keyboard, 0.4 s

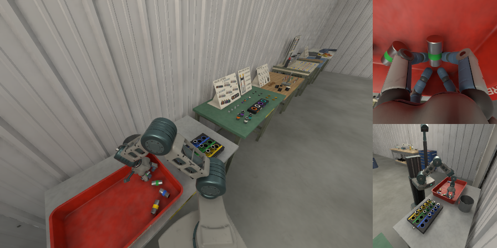R -236 728 429, 18 95 26, -23 -21 95, 33, tips 0 -30 157, 32 0 158, 0 22 154, -23 0 154. Base. Camera 1561, 0 63 78, 100 0 0

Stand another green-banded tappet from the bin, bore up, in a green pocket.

> r36 k4 j3 x16
